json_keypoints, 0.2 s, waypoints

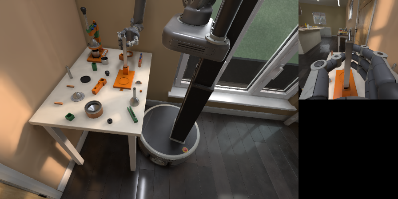R 425 7 996, -14 99 -3, 99 14 1, 14, tips 0 -19 174, 30 19 177, 0 19 177, -30 18 177. Base. Camera 14 766 1426, 18 -65 -74, -93 -35 8
{"arm": {"points": [442.2, -111.9, 999.1, 408.1, 4.4, 995.8, 441.7, 9.3, 996.1], "thumb": [0.0, -18.6, 174.0], "index": [30.3, 18.9, 176.7], "middle": [0.0, 18.6, 177.0], "ring": [-30.3, 18.3, 176.7]}, "base": [0.0, 0.0, 0.000]}

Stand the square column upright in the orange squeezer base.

{"arm": {"points": [442.3, -111.8, 996.2, 415.2, 5.5, 992.9, 435.0, 8.3, 993.1], "thumb": [0.0, 8.8, 160.6], "index": [30.3, 3.8, 171.6], "middle": [0.0, 2.6, 170.9], "ring": [-30.3, 2.5, 169.9]}}
